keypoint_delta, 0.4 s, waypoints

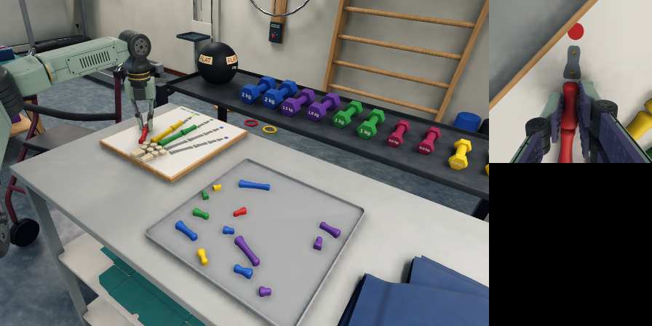R -295 471 910, 0 100 0, 98 0 18, 15. Base. Camera 511, 3 55 83, 100 -5 0

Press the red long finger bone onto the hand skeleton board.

R500515500515500503486500497 B500500500
